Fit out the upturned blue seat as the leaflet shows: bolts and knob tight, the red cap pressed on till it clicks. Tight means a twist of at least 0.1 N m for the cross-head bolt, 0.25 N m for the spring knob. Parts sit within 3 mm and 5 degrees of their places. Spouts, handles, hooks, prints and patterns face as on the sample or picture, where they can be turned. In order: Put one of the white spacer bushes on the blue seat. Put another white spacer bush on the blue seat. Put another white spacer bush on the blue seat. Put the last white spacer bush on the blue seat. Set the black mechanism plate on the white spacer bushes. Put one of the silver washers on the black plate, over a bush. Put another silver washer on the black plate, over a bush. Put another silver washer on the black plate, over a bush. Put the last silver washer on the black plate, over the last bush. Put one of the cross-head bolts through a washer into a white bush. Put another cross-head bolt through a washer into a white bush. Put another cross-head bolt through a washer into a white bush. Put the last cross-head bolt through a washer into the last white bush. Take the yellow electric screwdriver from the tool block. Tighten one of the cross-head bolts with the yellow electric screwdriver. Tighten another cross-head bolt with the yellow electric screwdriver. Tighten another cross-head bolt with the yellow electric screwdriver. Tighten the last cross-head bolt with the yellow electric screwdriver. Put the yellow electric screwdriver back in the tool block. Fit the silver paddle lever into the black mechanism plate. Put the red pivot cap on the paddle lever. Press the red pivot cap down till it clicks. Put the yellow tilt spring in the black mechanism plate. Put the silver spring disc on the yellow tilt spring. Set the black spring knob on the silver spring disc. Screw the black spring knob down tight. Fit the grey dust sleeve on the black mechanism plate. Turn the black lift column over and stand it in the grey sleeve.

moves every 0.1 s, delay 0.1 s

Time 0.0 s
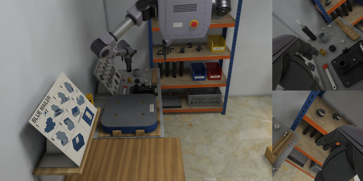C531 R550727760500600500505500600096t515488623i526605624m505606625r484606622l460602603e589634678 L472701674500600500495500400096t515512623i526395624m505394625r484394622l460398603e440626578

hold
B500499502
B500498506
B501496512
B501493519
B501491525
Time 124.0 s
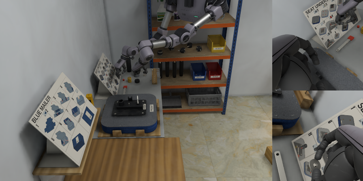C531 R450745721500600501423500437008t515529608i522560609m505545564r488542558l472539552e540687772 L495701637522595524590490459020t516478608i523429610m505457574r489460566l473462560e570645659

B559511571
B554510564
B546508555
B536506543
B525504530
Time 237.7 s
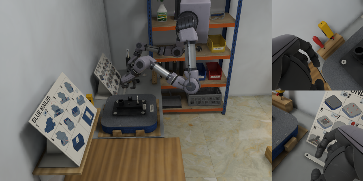C531 R477736708516592464402513488011t516528609i523565609m505544574r489540566l473538559e569690701 L474702581500600500598500479013t515473608i523435610m505456574r489460566l473463559e569684551

B490557543
B492548536
B494538529
B496525520
B498511509
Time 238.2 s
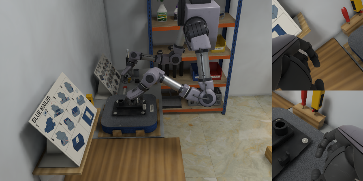C531 R468736662521592467404513474011t516528609i523565609m505544574r489540566l473538559e560690670 L484702536500600500600500494013t515473608i523435610m505456574r489460566l473463559e583684521

hold
hold
hold
hold
hold
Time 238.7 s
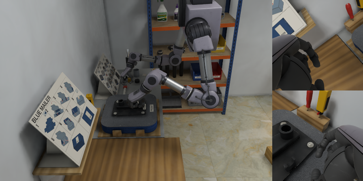C531 R468736658522592468405513473011t516528609i523565609m505544574r489540566l473538559e559690667 L486702533500600500600500495013t515473608i523435610m505456574r489460566l473463559e584684518

hold
R505500508501504500500
R511500517502508499500
R516500526503511499500
R519500532503514499500
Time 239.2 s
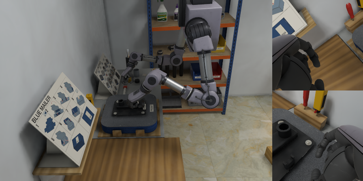C531 R469736660521592467404513476011t516528609i523565609m505544574r489540566l473538559e563691668 L485702532500600500600500495013t515473608i523435610m505456574r489460566l473463559e584684518

R523500536504516499500
R524500539504517499500
R524500539504517498500
R524500540505518498500
R524500539505518499500
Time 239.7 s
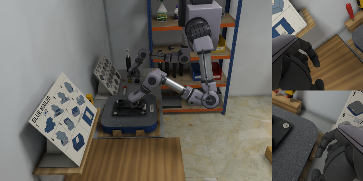C531 R481736678514594469401516505011t516528609i523565609m505544574r489540566l473538559e580691680 L486702532500600500600500495013t515473608i523435610m505456574r489460566l473463559e584684518

R525501539505517499500
R524501539504517498500
R523500538504518498500
R523500538505518499500
R524500539505517499500
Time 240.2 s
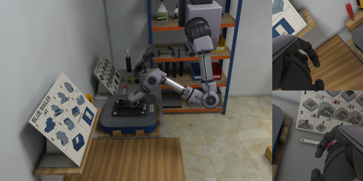C531 R494736699507596473409518538011t516528609i523565609m505544574r489540566l473538559e596686695 L486702532500600500600500495013t515473608i523435610m505456574r489460566l473463559e584684518

R524500539504517499500
R524500540505518498500
R525501539505518498500
R524502538504518499500
R524505539505518499500
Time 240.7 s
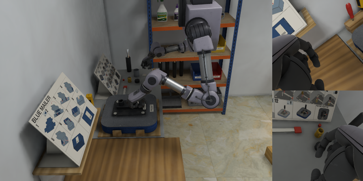C531 R508736720502598480427515567011t516528609i523565609m505544574r489540566l473538559e608675711 L486702533500600500600500495013t515473608i523435610m505456574r489460566l473463559e584684518

R524509540505518498500
R523515538504518498500
R523521539505518499500
R523527536505517499500
R522532533504516499500
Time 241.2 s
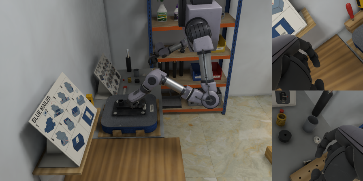C531 R521741741499599487454511588011t516528609i523565609m505544574r489540566l473538559e612666719 L486702533500600500600500495013t515473608i523435610m505456574r489460566l473463559e584684518

R520535532504515499500
R519537532504514499500
R517536529504513499500
R517536527504513499500
R514530522503511499500
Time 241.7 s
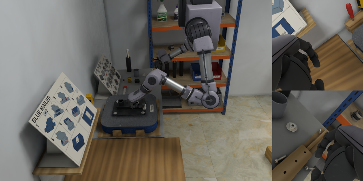C531 R534761761499600495483504598011t516528609i523565609m505544574r489540566l473538559e607673713 L486702532500600500600500495013t515473608i523435610m505456574r489460566l473463559e584684518

R511524519503509499500
R508517514502507499500
R505511509502505499500
R503505504501502500500
R501502501
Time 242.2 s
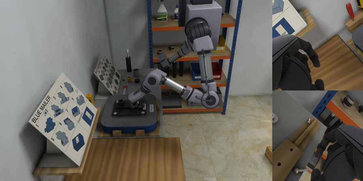C531 R540772770500600500499500600011t516528609i523565609m505544574r489540566l473538559e598679709 L486702532500600500600500495013t515473608i523435610m505456574r489460566l473463559e584684518

hold
R499500500
R499501500t500501500i500499500
R498506500t500502499i500498499
R498512500t500501500i500499500
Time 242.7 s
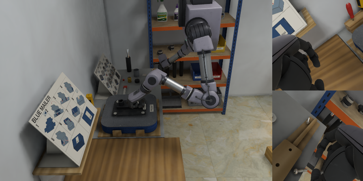C531 R540773771500600500499500600011t516528609i523565609m505544574r489540566l473538559e598679709 L486702532500600500600500495013t515473608i523435610m505456574r489460566l473463559e584684518

R497518499t500501500i500499500
R496522500501500500500t500503499i500497499m500500498r500500498l500500498
R497522500t500500499i500499500m500500501r500500501l500499500
R498519500t500499500i500501501m500500501r500500501l500500501
R500513499m500500501l500500501
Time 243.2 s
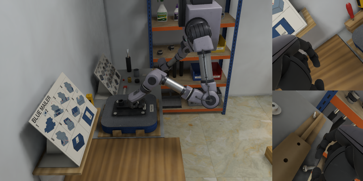C531 R538783771500600500499500600007t516531608i522562608m505544573r489540565l473538558e587683705 L486702532500600500600500495013t515473608i523435610m505456574r489460566l473463559e584684518

R500508499
R501503500
hold
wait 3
R501501501
hold
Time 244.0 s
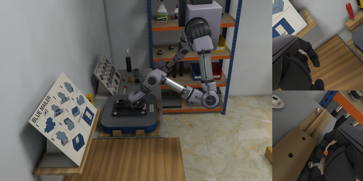C531 R538787771500600501499499600009t516529608i522563609m505544574r489540566l473538559e582684703 L486702532500600500600500495013t515473608i523435610m505456574r489460566l473463559e584684518

Rt500500501
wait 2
Rt500504500i500497500
Rt500505500i500495500
R501500500
R500500500i500495500
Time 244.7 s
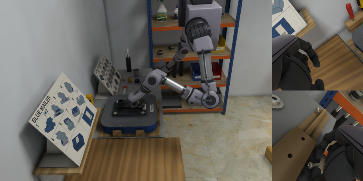C531 R538787771500600500499500600007t516531608i522562609m505544574r489540566l473538559e582684703 L486702532500600500600500495013t515473608i523435610m505456574r489460566l473463559e584684518

R500501500t500502500i500495500
Ri500495500
Rt500503500i500495500
Rt500503500i500495500
Rt500504500
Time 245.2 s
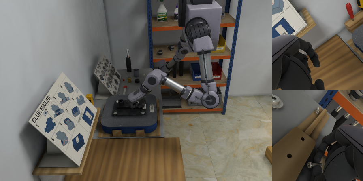C531 R538787771500600501499499600000t516535608i521553609m505544574r489540566l473538559e582684703 L486702532500600500600500495013t515473608i523435610m505456574r489460566l473463559e584684518

Rt500499500i500500499
Rt500502499i500498498m500500499r500500499l500500499
Ri500497498m500500497r500500497l500500498
Rt501504499i500496498l500500497
R500501500i500495498m500500497r500500497
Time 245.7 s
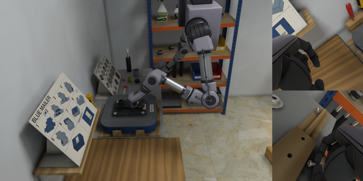C531 R538787771500600500499500600000t516537607i521551609m505544573r489540565l473538559e582684703 L486702532500600500600500495013t515473608i523435610m505456574r489460566l473463559e584684518

Rt501505498m500500497r500500497l500500498
Rt501503499i500496498m500500497r500500497l500500498
Rt500503499i500497498m500500497r500500497l500500498
R500498499m500500497r500501498l500501498 L498502501t500503500i500496500
R500492500 L494505502501502500500t500504500i500495500
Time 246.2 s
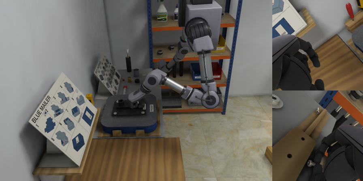C531 R538787771500600501499499600000t516537607i521550609m505544568r489540560l473538555e582684703 L486702533500600500600500495013t515473608i523435610m505456574r489460566l473463559e584684518

R500483501 L489508505503503500500
R500475501 L486510506504504500500
R500466501 L483512508504504500500
R500458500 L482512509504505500500
R498454498499500500500 L480512511505505501500
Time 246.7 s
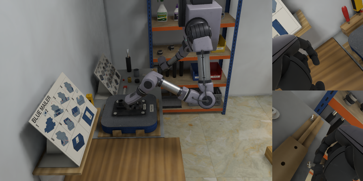C531 R538776771500600501499499600000t515538607i521551609m505544566r488541559l473539554e594681707 L480706535500600505599500490019t515477608i523430610m505456574r489460566l473463559e580686522

R494457494497499499500 L480512512505505501500
R486474485493497499500 L479512512505505501500
R476502476489495499500 L480510513505505501500
R469520468487495499500 L480509512505505502500
R467524465487494500500 L480508513506505503500
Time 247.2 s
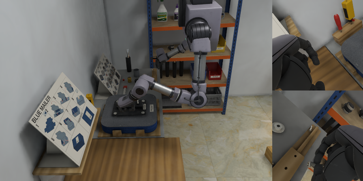C531 R533761765501600492495508600000t515538607i521551609m505544566r488541559l473539554e602674714 L469713543501599515598502480019t515477608i523430610m505456574r489460566l473463559e570688529

R466520466488493500500 L481507515506505502500
R465517465489492501500 L481507516505505502500
R464514464489492502500 L480505515505505503500
R465511464489492502500 L482505516506504503500
R464508463490491503500 L482504516506504503500
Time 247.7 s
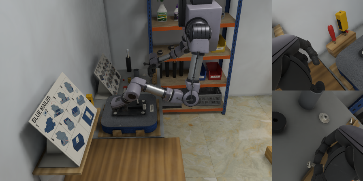C531 R514771745502595470482530594000t515538607i521551609m505544566r488541559l473539554e585684704 L458716551499597525595509472019t515477608i523430610m505456574r489460566l473463559e561689535

R463506463491491504500 L482503517505504503500
R463504462491491504500 L482502518505504503500
R463501462492491504500 L482502518505504503500
R463499462492491504500 L482502519505504503500
R463497461492490505500 L482500519506504504500
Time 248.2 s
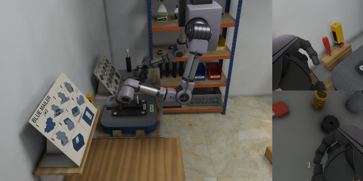C531 R493774725502589455464543583000t515538607i521551609m505544566r488541559l473539554e570687695 L449718561496594534592516466019t515477608i523430610m505456574r489460566l473463559e552689541

R464495462492490505500 L483499519506504504500
R465494462493490505500 L484499519505504503500
R465491461493490506500 L484498520505503503500
R466489461493490506500 L484497520505503504500
R467488462494490506500 L486498519505503504500
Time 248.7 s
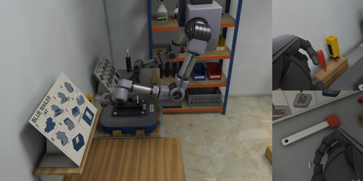C531 R473771704503582443445549568000t515538607i521551609m505544566r488541559l473539554e556687687 L440717573494589544589526461019t515477608i523430610m505456574r489460566l473463559e544687547

R466486461495490506500 L485496520505503504500
R466484461495490506500 L485495520504503503500
R467483461494490507500 L485495521504503503500
R469482462495490507500t502503499i500496498m500500501 L486494521505503504500
R470480461495490507500 L487494521505503504500
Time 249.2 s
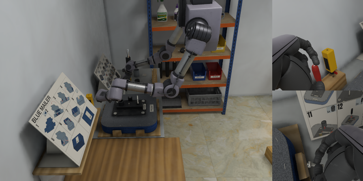C531 R455763683505577436428547551000t515538607i521551609m505544566r488541559l473539554e542683679 L432715584491585552584534458019t515477608i523430610m505456574r489460566l473463559e536684553

R470478460495490508500 L487493521505502504500
R471476461496490508500 L487493521505502504500
R473475462496490508500 L488493521504502503500
R474475462496490508500 L488492521504502503500
R474473462497490508500 L489492522504502504500
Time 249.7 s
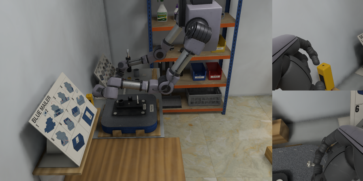C531 R439751663507573432414539533000t516537608i521550609m505544567r488541559l473539554e531677671 L425712596488579560580543458019t515477608i523430610m505456574r489460566l473463559e530680558

R476472462497490508500 L489491521504502504500
R477471460497490509500 L490492522504502503500
R479471462497490509500 L489493521504502503500
R480469462497490509500 L491498521503502503500
R482470464497491508500 L493505520502501502500
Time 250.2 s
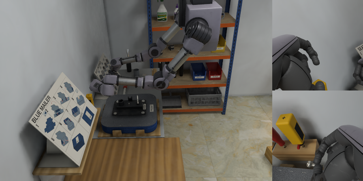C531 R425736642509570430404526513000t516537608i521550609m505544567r488541559l473539554e521669663 L420707608486573566575551459019t515477608i523430610m505456574r489460566l473463559e523676563

R485473469498492507500 L495510517
R488477473498493507500 L497512514
R490482479499495506500 L497510510
R494488486499497503500 L498507506
R497493492499498502500 L499504503
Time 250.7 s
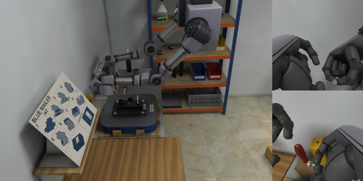C531 R417723627510569429401513500000t516537608i521550609m505544567r488541559l473539554e514661658 L417711617486572568574553459019t515477608i523430610m505456574r489460566l473463559e519671567

R499497497 L500502502
hold
R500500500
hold
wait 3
L501501501500499502500t501496500i500504500
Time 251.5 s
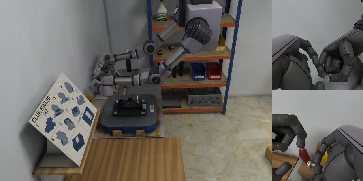C531 R416720624509569428401511497000t516537608i521550609m505544567r488541559l473539554e513660657 L417713618486572568574553459019t515477608i523430610m505456574r489460566l473463559e518671567

L501503502501497503500t500495500i499505500
L502505504501495505500i499505500
L501505505501495506500t500498500i500505500
L501506507501495506500i499505500
L499507508501496505500t500499500i499505500
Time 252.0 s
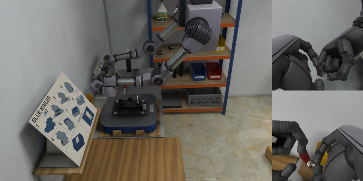C531 R416720624509569428401511497000t516537608i521550609m505544567r488541559l473539554e513660657 L417714619478570568573558463012t515473608i523435610m505456574r489460566l473463559e522673568

L499507506t500498500i499505500
L498505504500499501500t500496500i499506500
L498502502500499500500t500496500i499506500
Lt500496500i499506500
Lt500496500i499506500
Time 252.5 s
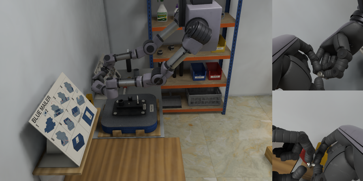C531 R416720624509569428401511497000t516537608i521550609m505544567r488541559l473539554e513660657 L417717622471568567571562468004t515469609i522444610m505456574r489460566l473463559e522673570

Lt500496500i500500499
Lt500500499i500502498
Lt501497498i500504497m500500499r500500499l500500499
Li500506497m500500497r500500497l500500497
Lt501495498i499506498
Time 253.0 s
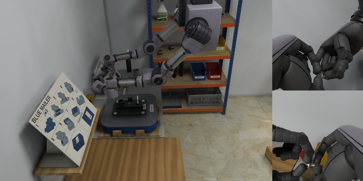C531 R416720624509569428401511497000t515537608i521550609m505544567r488541559l473539554e513660657 L417717622471568567571562468000t515467609i521447609m505456574r489460566l473463559e522673570

Rt502505498i500495497m500500499r500501500 Lm500500497r500500497
Rt502506498i499494497r500501499l500501499 Lt501494497m500500497r500500497l500500498
Rt502507497i499494496m500501498r500501498 Lm500500497l500500498
Lm500500497r500500497l500500498
Rt502505498i500495497m500500498l500500499 Lm500500497l500499498
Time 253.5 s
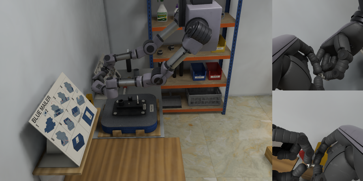C531 R416720624509569428401511497000t515537608i521550610m505544566r488542559l473539553e513660657 L417717622471568567571562468000t515467609i521448610m505456569r489460561l473463556e522673570

Rt501502499i500498499m500499500r500500501 Lm500500497r500499497l500499498
Rt500499500i500501500m500499501l500500501
Rl500500501 Lm500500497r500499498l500499498
Rt500499500i500501500m500500501
Rt500499500i500502500
Rt500497500i500504500 Li500506496m500499499r500499499l500499499
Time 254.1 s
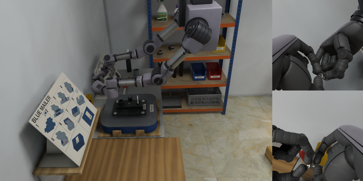C531 R416720624509569428401511497000t515536609i521551610m505544566r488542558l472539553e513660657 L417717622471568567571562468000t515467609i521448610m505456564r488458557l473461552e522673570

Rt501492499i501509500m500500503r500499502l500499502
Rt501490501i501511500m500500505r500499505l500499504
Rt501493500i501509500m500500506r500499505l500499504
Rt500498500m500500505r500499505l500499504
Rt500501499
